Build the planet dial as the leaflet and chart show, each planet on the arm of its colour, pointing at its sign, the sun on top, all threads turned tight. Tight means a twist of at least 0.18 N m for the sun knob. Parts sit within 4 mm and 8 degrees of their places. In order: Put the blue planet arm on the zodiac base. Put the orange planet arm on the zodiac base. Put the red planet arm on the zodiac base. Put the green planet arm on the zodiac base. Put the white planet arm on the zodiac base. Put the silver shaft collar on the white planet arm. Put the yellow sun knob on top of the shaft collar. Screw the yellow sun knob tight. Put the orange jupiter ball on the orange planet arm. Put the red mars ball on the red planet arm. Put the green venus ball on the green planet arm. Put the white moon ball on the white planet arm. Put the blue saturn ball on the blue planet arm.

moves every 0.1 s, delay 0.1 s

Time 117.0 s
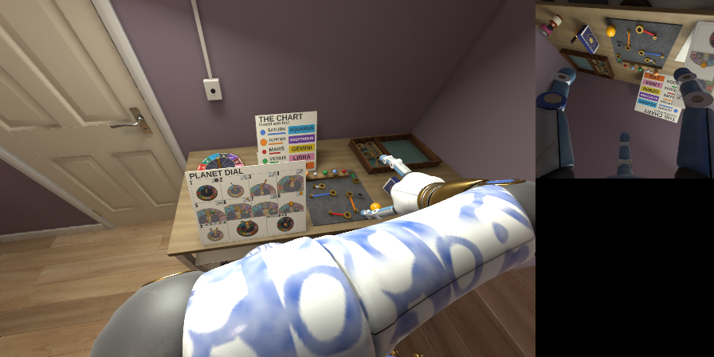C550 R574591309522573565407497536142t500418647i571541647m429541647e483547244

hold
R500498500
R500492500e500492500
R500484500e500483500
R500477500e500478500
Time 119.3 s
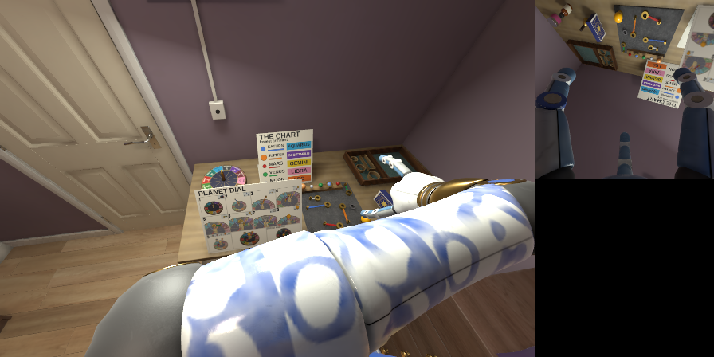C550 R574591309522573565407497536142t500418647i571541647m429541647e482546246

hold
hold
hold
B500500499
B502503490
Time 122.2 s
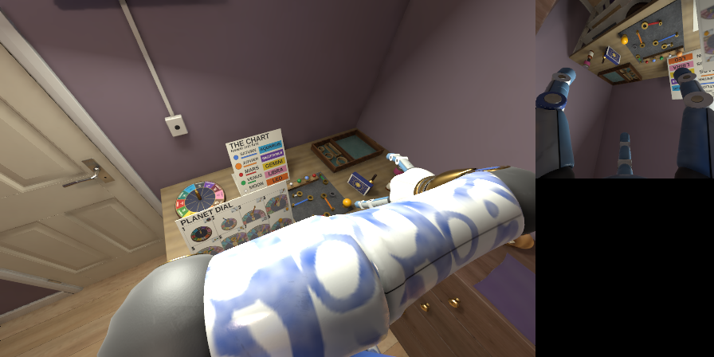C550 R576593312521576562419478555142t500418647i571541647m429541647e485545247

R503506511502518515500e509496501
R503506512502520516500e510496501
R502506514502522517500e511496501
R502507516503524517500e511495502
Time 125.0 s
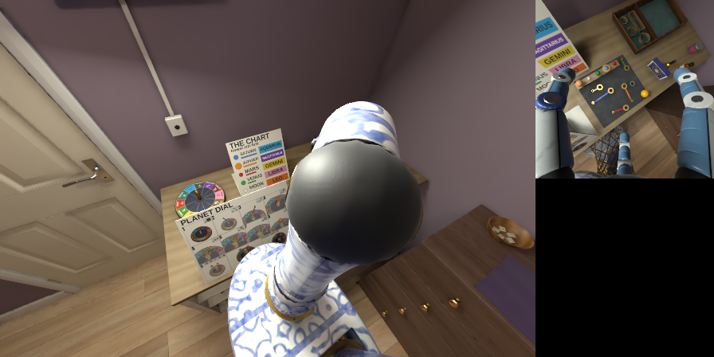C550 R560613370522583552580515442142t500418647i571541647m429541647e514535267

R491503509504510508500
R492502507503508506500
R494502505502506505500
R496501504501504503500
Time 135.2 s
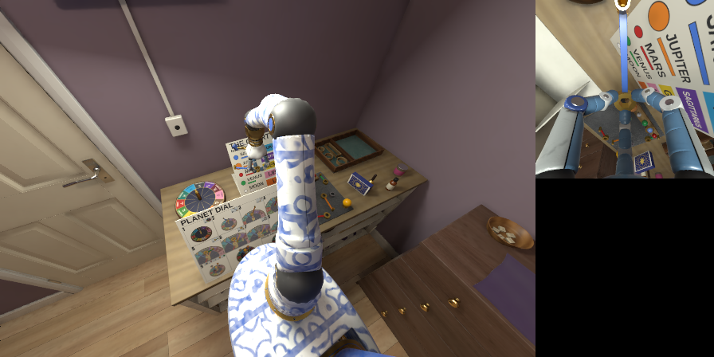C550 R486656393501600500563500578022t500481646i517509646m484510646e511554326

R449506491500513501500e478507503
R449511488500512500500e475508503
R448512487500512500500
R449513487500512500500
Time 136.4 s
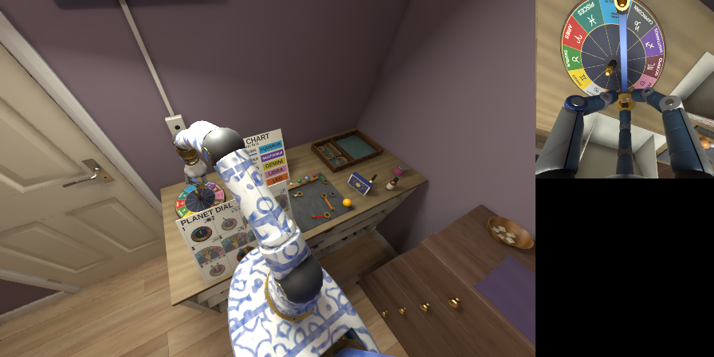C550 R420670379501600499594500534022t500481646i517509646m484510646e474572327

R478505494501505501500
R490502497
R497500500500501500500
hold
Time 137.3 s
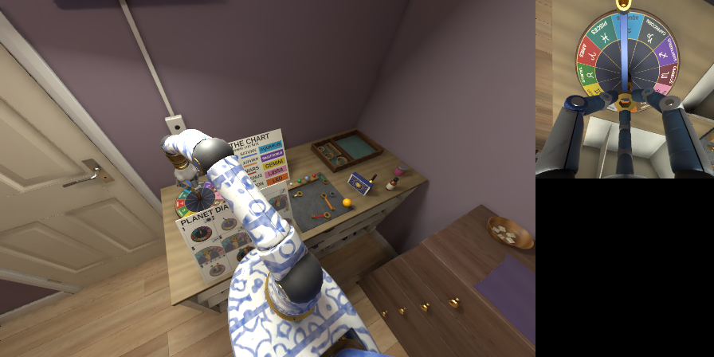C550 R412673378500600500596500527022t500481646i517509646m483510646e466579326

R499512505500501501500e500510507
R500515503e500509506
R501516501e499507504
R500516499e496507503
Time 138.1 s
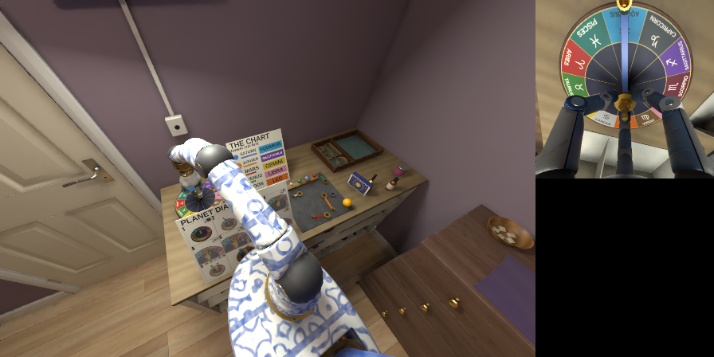C550 R412687379500600499596500526022t500482646i517510646m483510646e465586330

R500523500
R500515500
R500508500
hold
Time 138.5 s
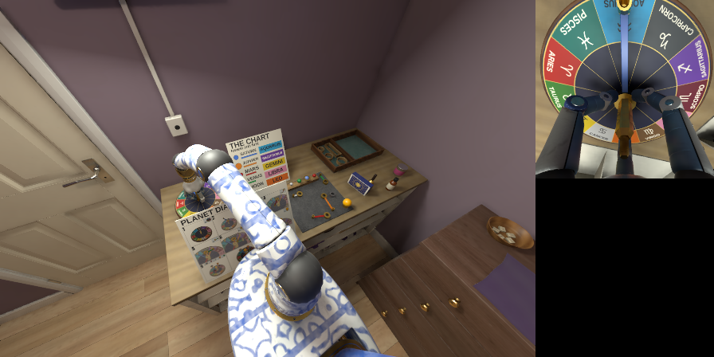C550 R412695379500600500596500527022t500481646i517510646m483510646e463591331

hold
R500501500t500519490i475486484m523486485
Rt500507497i491495496m509495496
Rt500499500i501500500m500500501
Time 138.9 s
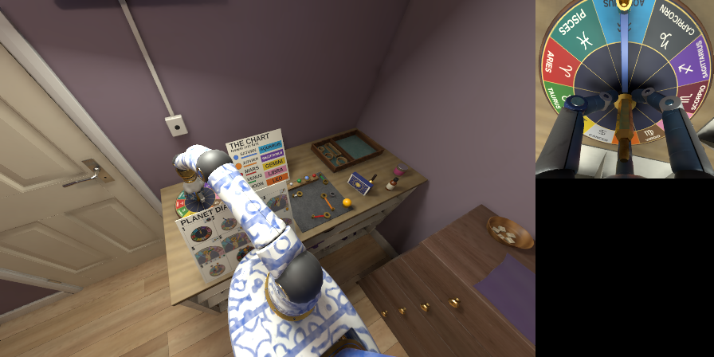C550 R412696379500600500596500527023t500481646i517510646m483510646e463592331

Rt500499500i501501500m499500500
Rt500499500i501501500m499501500
Rt500498500i502501500m498501500
Rt500495500i505503500m496502500
Rt500495500i506503500m495503500
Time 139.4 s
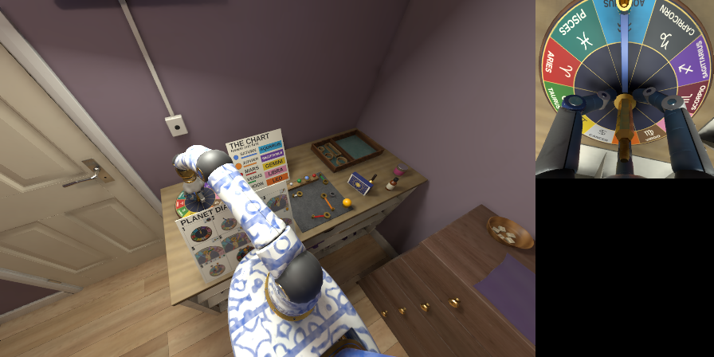C550 R412696379500600500596500527028t500478646i519511646m481511646e463592331

Ri506503501m494503500
Ri505503501m494503501
Ri505503501
R500499500
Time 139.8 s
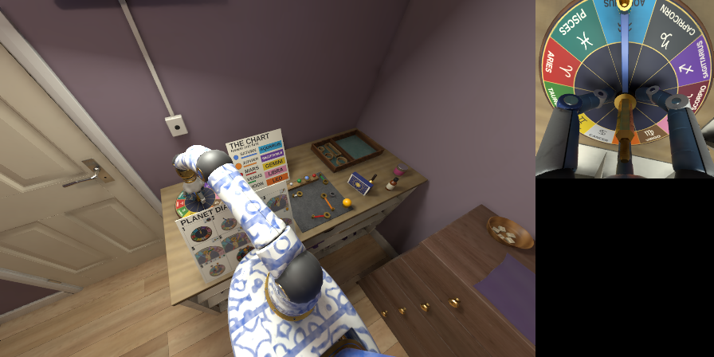C550 R412696379500600500596500527038t500474646i523514646m476514646e463592331

R500496500i504502501
R500487500i502501502m499500501
R500475500i498499500m502499500
R501464500500500499500i497498500
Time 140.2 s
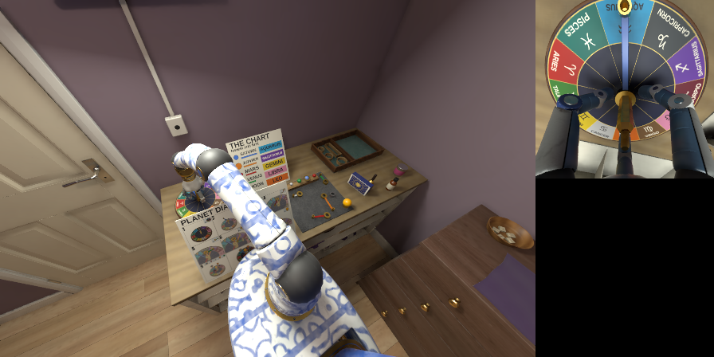C550 R412690379500600500596500526042t500474646i527515647m474515647e464588330

R503457500
R511460501
R523468501500499500500
R537478502500498500500i499500500
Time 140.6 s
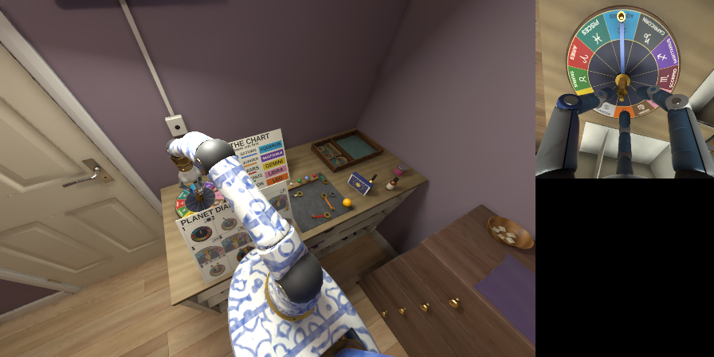C550 R415676380500600500596500527039t500474646i524514647m476514647e467580328

R547486502500497500500
R552490502499497499500e533473500
R554491502499497499500
R555491503499497499500
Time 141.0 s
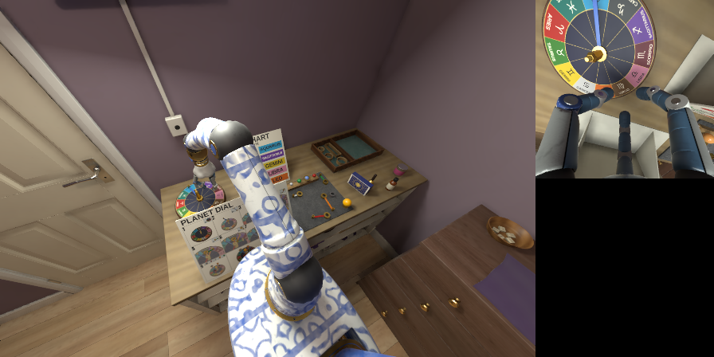C550 R435670380500600500595500530038t500474646i523514647m476514647e479567327

R555492502500497500500
R554492503500497500500
R555491503499497499500
R555491503499498499500
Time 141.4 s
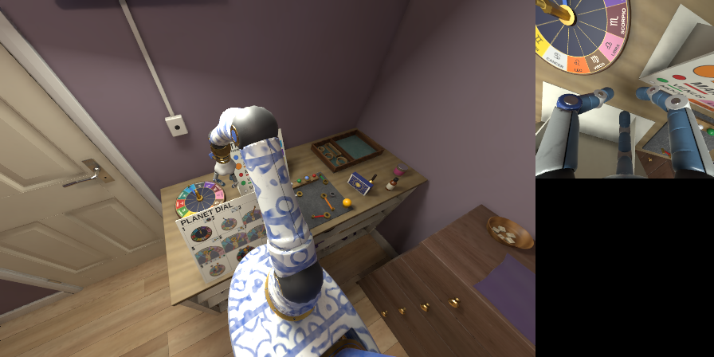C550 R458666381499600501594500535038t500474646i523514647m476514647e492558324

R554492502500498499500
R554492502500497499500
R554492503500497499500
R554496503499497500500
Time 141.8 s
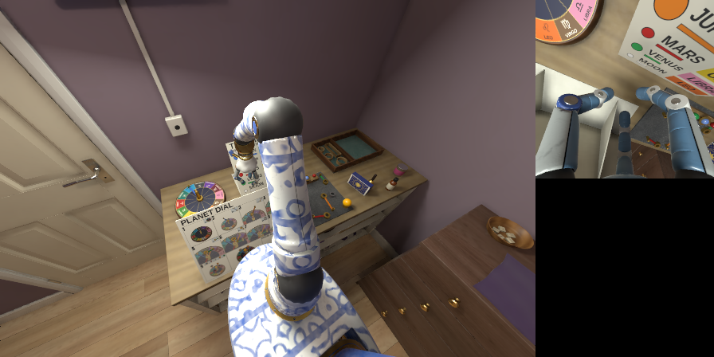C550 R481663382500600500592500538038t500474646i523514647m476514647e503552321

R554501503499497500500e526497499
R553509503500497499500e524500503
R552515503500497499500e522503506
R551519502
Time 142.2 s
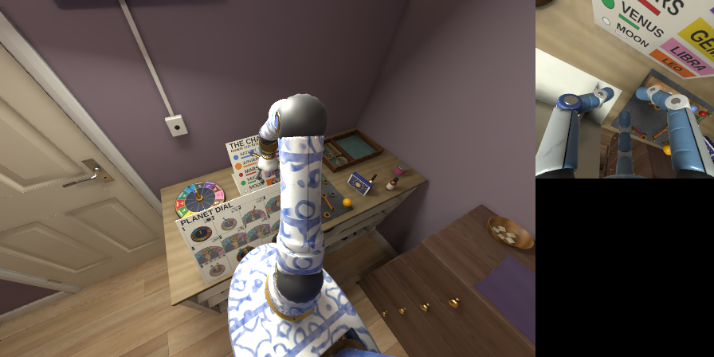C550 R504665382500600500591500542038t500474646i523514647m476514647e514550320

R551520502500498500500
R551520502501497500500
R551519503501497499500
R551519503500497499500
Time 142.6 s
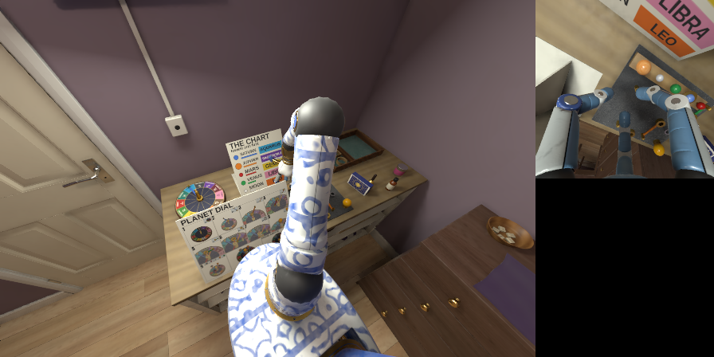C550 R528674383500600500589500546038t500474646i523514647m476514647e526554325

R552520502500497500500
R552520502500497500500
R552520502501497499500
R551520502501497499500e531518506
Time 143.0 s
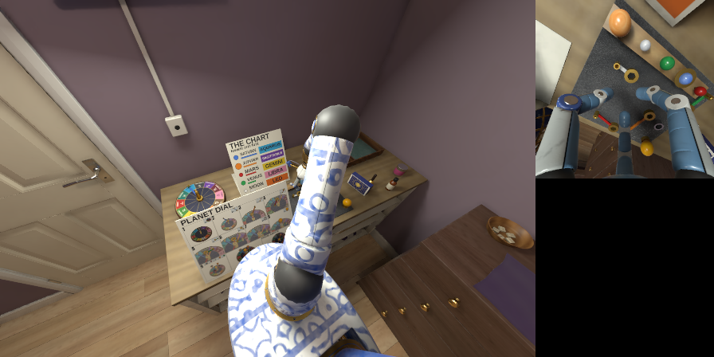C550 R547682384500600499587501550038t500474646i523514647m476514647e535559328

R551519502
R549519502500498500500
R545518502500497500500
R534513502
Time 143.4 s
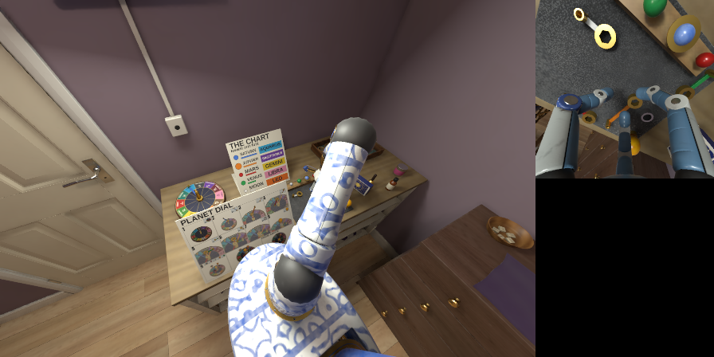C550 R570691384500600499584501554038t500474646i523514647m476514647e550570331

R523508501501499499500
R510504500
R503501500
hold
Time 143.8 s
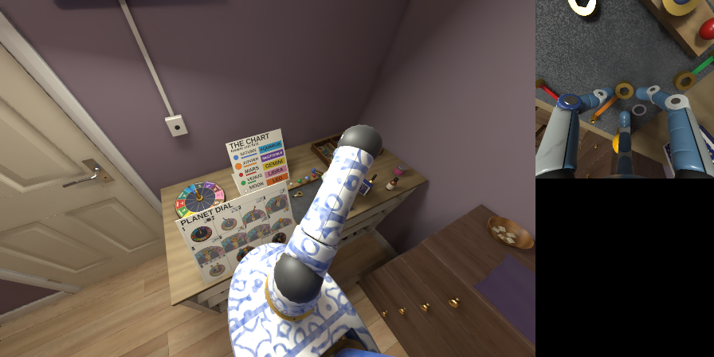C550 R577693384500600500584500554038t500474646i523514647m476514647e554573332

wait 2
R500505500
R499510500
R499514500
R499515500
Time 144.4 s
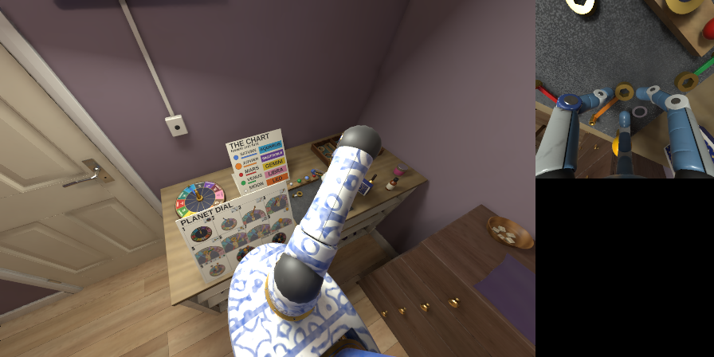C550 R576696384500600500584500554038t500474646i523514647m476514647e554575333

R500513500
R500509500
hold
R500501499
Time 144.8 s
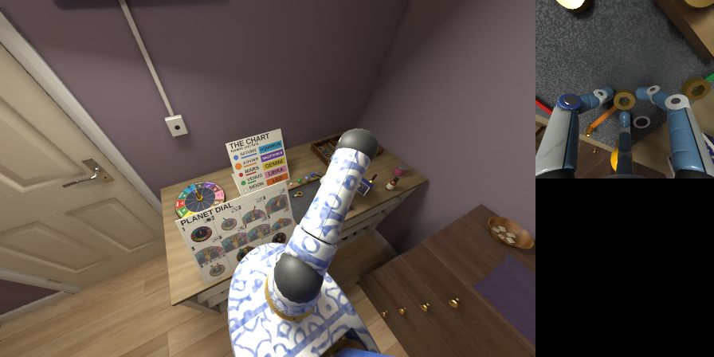C550 R576701384500600500584500554038t500474646i523514647m476514647e554578334

Rt500502500i497498500m502498500
Rt500504500i495497500m504497500
R500500500t500504500m504498500
Rt500504500i495497499m505498500
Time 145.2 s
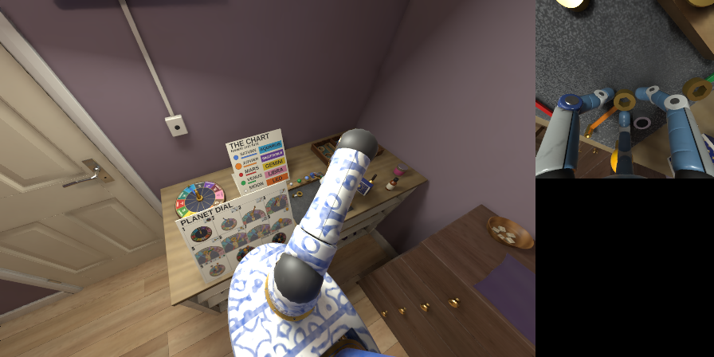C550 R576701384501600500584500554033t500476646i521512647m478512647e554578335

Rt500504500i495497499m505498500
Rt500499500i499499500m504497500
Rt500504498i493496497m506496497
Rt500515493i481489489m518489489
Rt500524487i470483479m528484480
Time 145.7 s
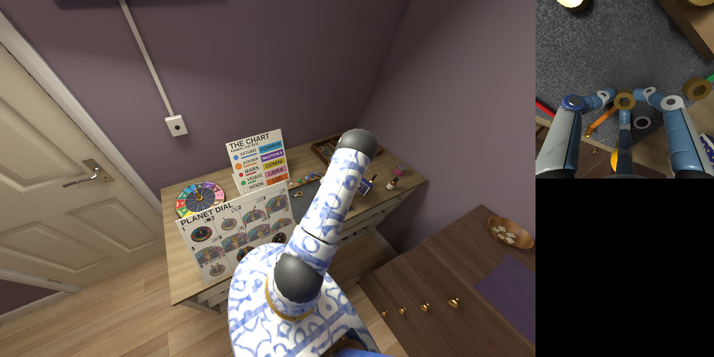C550 R576701384501600500584500554028t500478646i519511647m482511647e554578335

Rt500526486i469482477m530483478
Ri470482478
Rt500524487i471482479
hold
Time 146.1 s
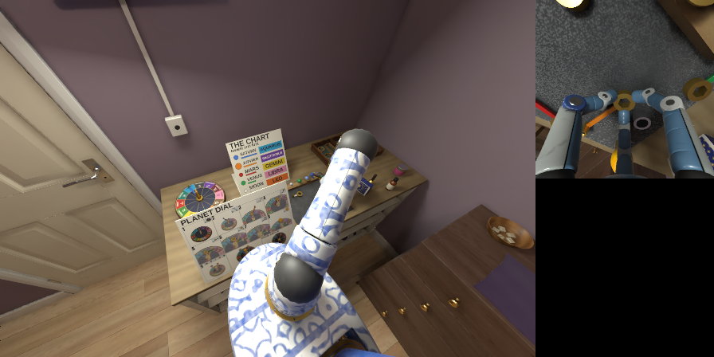C550 R576701384500600500584500554023t500480645i516510645m483509646e554578335

Rt500519491i477485485m524487485
Rt500517492i480486487m522489487
hold
R500499500
R500496500
R500492500
R500487500
R500484500
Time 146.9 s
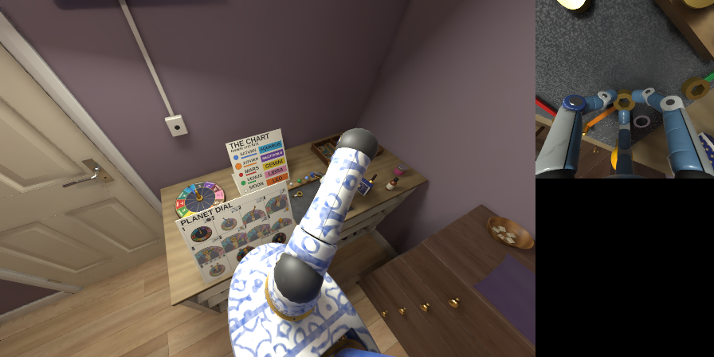C550 R576699384501600500584500554024t500480646i517510646m483509646e554576334

R500485500t500519491i478485486m524488486
R500489500t500521489i475483483m526487483
R500494500t500524487i473482480m529485480
R500498500t500525486i471481479m530485479
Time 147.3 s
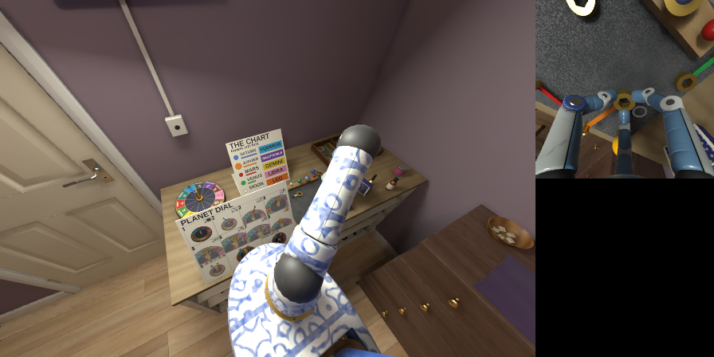C550 R576694384501600500584500554024t500480646i517510646m483509646e553573332

hold
hold
R500492500
R499482500
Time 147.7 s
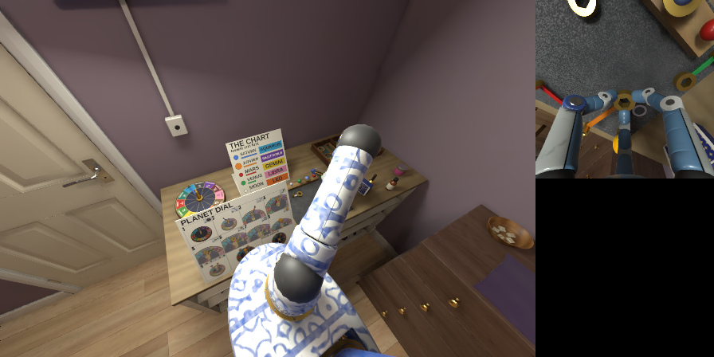C550 R576694384500600500584500554023t500480645i517510646m483510646e553573332

R494471499500497500500
R486464499500493500500e492478485
R473464499500488500500
R462469498499483500500
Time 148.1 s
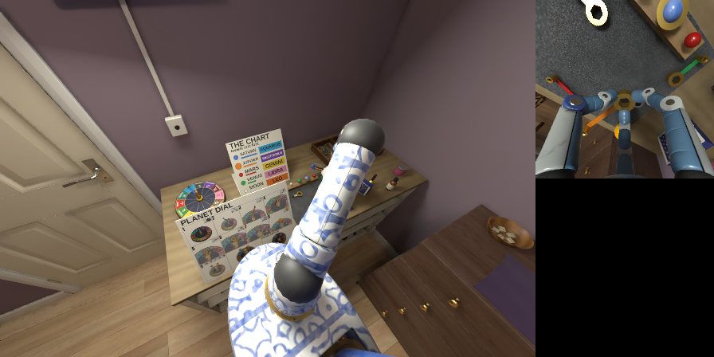C550 R573683384501600500581499558023t500480645i517510646m483510646e550566328

R455473498499478500500
R451474498499477501500
R451474498499477501500
R450475498499476500500
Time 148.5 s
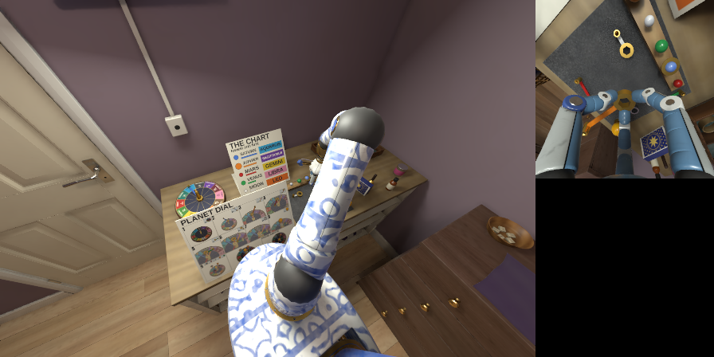C550 R553669384500600500558500581023t500480645i517510646m483510646e540555321

R450475498500476500500
R450475498500477501500
R451475498499477501500
R451475498499476500500
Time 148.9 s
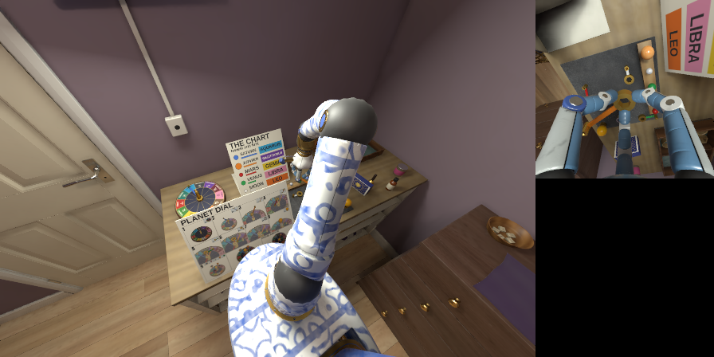C550 R532659383500600500527499596023t500480645i517510646m483510646e532549316

R450475498500476500500e488493492
R451475497500477501500
R452475498499477501500i472480479
R451476498499477500500
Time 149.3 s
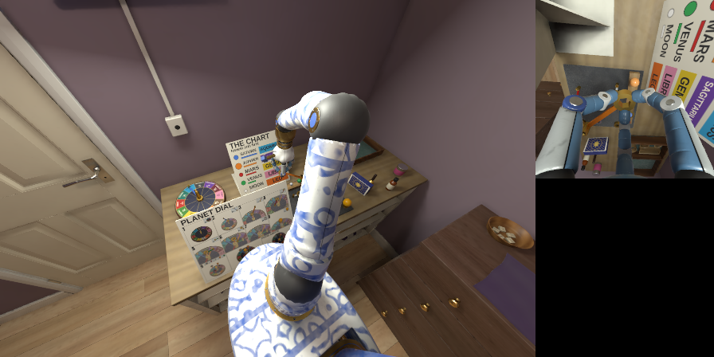C550 R514649383501600500497500600023t500480645i517510646m483510646e528546313

R450483498500477500500
R450491498500477501500
R450503498499476501500
R449512498500476501500
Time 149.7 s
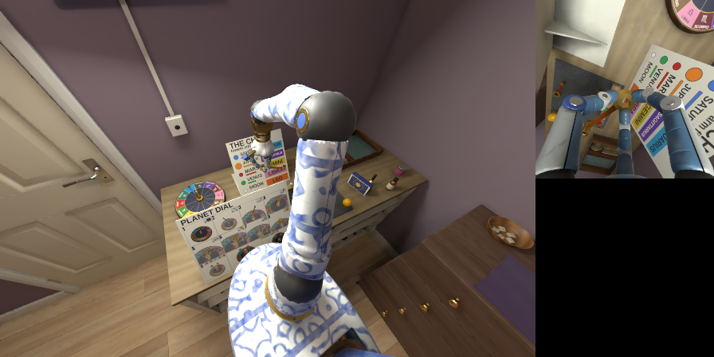C550 R493642382501600500463500593023t500480645i517510646m483510645e522546314

R449518498500477500500
R449520497500477500500
R449521498500477501500e483519524
R450520498501477501500e482521524
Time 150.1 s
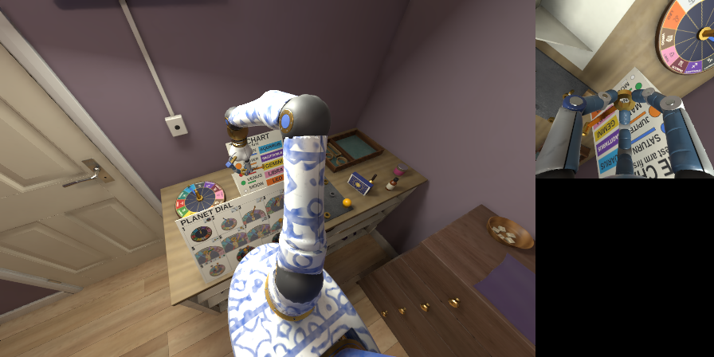C550 R471649381501600499434501575023t500480645i517510646m483510645e515552323

R450520498501477501500
R449520497501477501500
R449520497500477501500
R450520498500477500500
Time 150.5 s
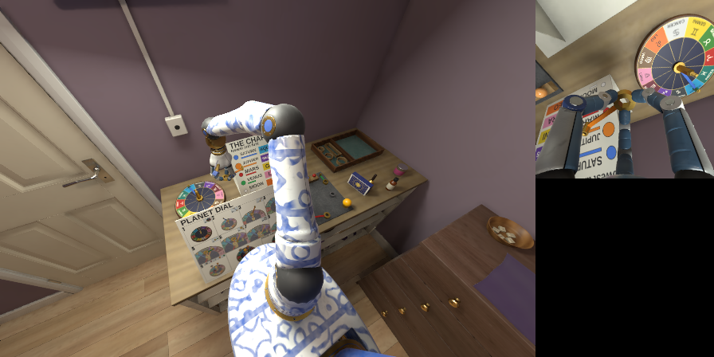C550 R450658381500600499412501548023t500480645i517510646m483510645e506562333

R450521498501477501500
R449520498501477501500
R451519498501478501500
R455518498501479501500
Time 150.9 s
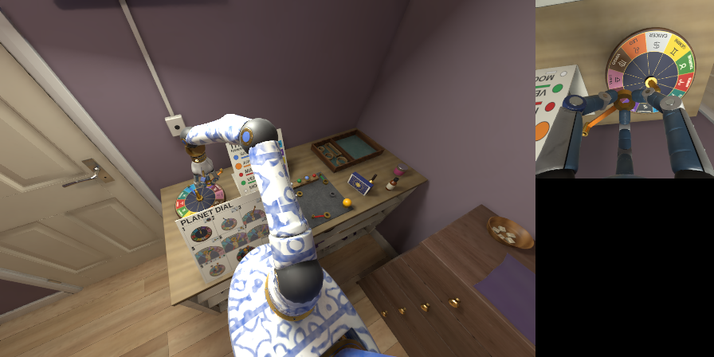C550 R428667380501600499401501516023t500480645i517510646m483510645e491575339

R466514499501484501500
R478508500501490501500
R490503500501495501500
hold
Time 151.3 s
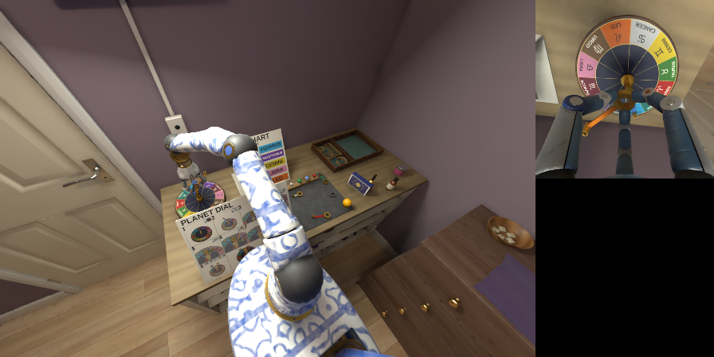C550 R413673380500600499400500491023t500480645i517510646m483510645e479586340

hold
hold
hold
R500501500
R499502500
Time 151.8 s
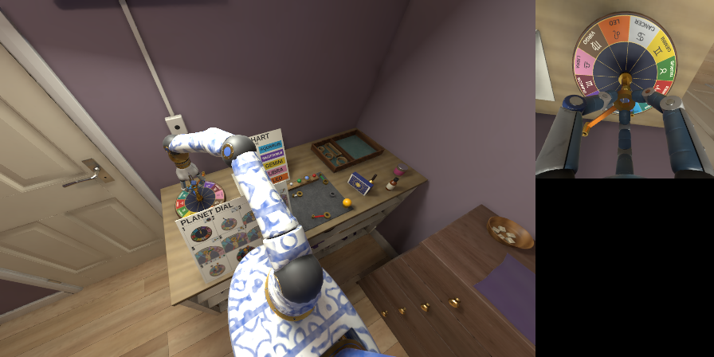C550 R412673380500600500400500490023t500480645i517510646m483510645e479586340

R498505499
R498508499
R499511499
R500514500
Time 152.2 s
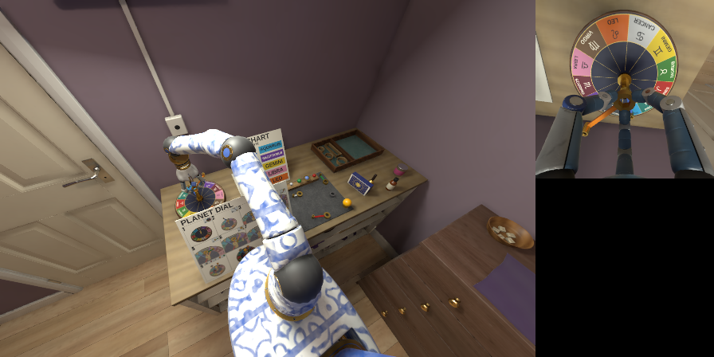C550 R412676379500600500400500491023t500480645i517510646m483510645e478588340

R501515500
R500515500e500510504
R500518500
R500523500
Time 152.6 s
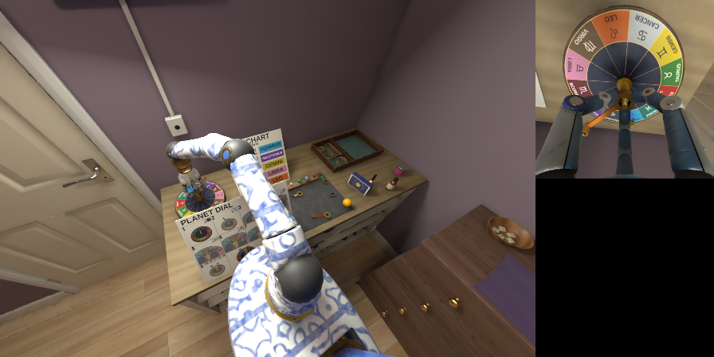C550 R412682379500600500400500490023t500480645i517510646m483510645e478591341

R500524500
R500521500
R500513500
R500507500
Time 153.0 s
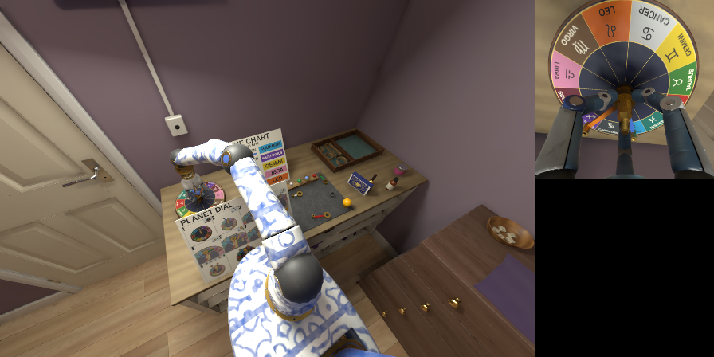C550 R412691379500600500400500490023t500480645i517510646m483510645e476596343

hold
hold
Rt500519490i478484486m523488486
Rt500507497i492494496m508495496
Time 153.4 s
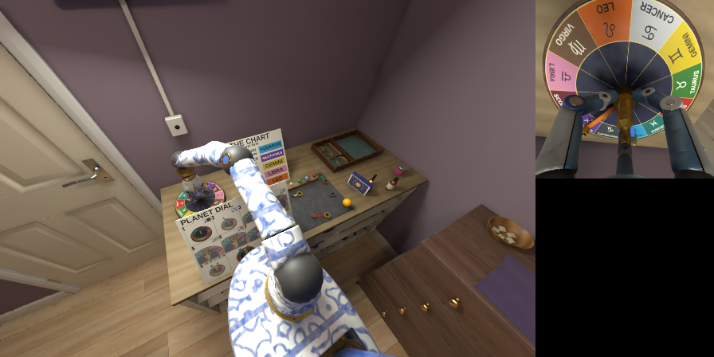C550 R412693379500600500400500490023t500480645i517510646m483510645e476597343

Rt500499500i501500500m499500500
Rt500499500i501500500m499501500
Rt500499500i501501500m499501500
Rt500498500i501501500m499501500
Rt500497500i502501500m498501500
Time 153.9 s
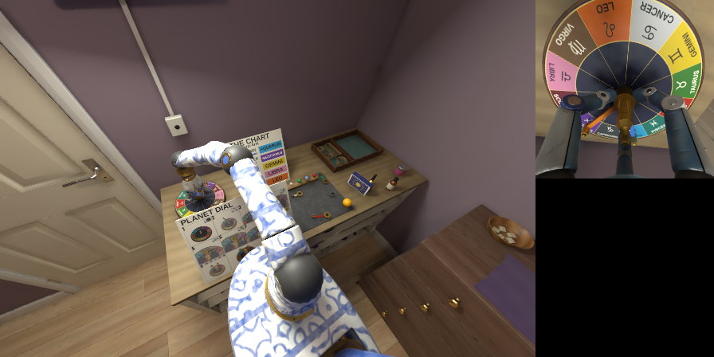C550 R412693379500600500400500490028t500478646i519511646m481511646e476597343

hold
R500500500t500499500i502501500m498501500
Rt500499500i502501500m498501500
Ri502501500m498501500
R500498500t500498500
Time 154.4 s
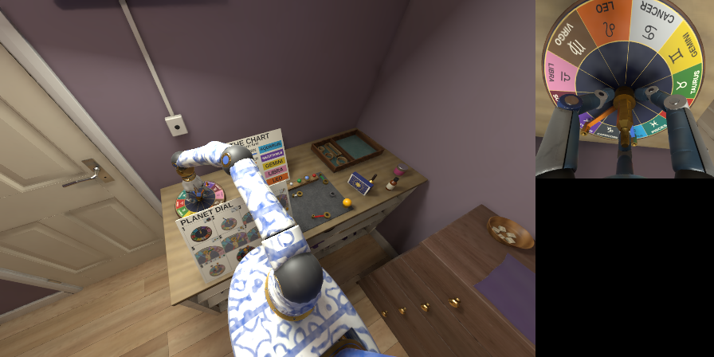C550 R412693379500600500400500490035t500475646i522513646m478513646e476597343

R500495500t500499501
R500485500t500499501m499501501
R501475500i501501500
R503464500
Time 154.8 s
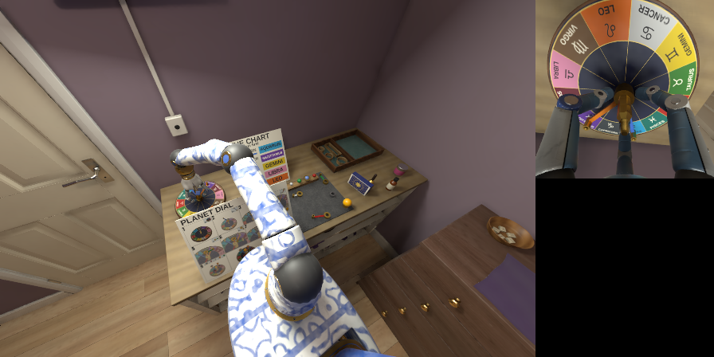C550 R412689379500600500400500490037t500473647i523513646m477513646e477595342

R507460501
R518464504
R530473508500499499500
R542480511e535478504
